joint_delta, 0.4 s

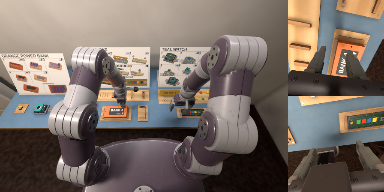R joints 9 11 30 120 0 18 -9, 339 -234 143, 0 0 -100, 0 -100 0, 94. L joints -13 35 24 99 -1 22 101, 432 105 79, 1 0 -100, -100 5 -1, 48. Torso joints 716. Base. Camera 12 -5 799, 54 -3 -84, -6 -100 0

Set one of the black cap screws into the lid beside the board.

R501500500500501500498500 L422605439350511604570479 B500500500
